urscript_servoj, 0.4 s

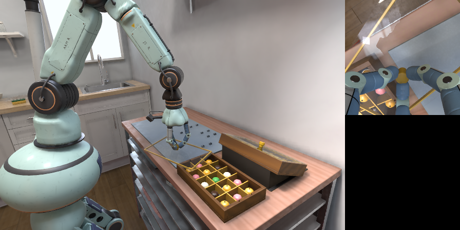R joints 33 22 121 9 32 -71, 331 -222 88, 0 1 -100, 86 51 0, 11, tips 0 -14 146, 12 7 146, -11 7 146. Torso joints 279. Base. Camera 28 -789 425, 44 84 -32, 87 -48 -8
servoj([0.5736, 0.3843, 2.1054, 0.1540, 0.5555, -1.2389])
rq_move(235)
set_thumb([0.000, -0.014, 0.146])
set_index([0.012, 0.007, 0.146])
set_middle([-0.011, 0.007, 0.146])
set_torso([0.279])
set_base([0.000, 0.000, 0.0000])

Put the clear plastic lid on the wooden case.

servoj([0.7228, 0.5278, 1.8406, 0.1428, 0.6799, -1.1205])
set_thumb([0.000, 0.007, 0.133])
set_index([-0.014, -0.008, 0.127])
set_middle([0.015, -0.009, 0.126])
set_base([0.000, 0.000, -0.0001])
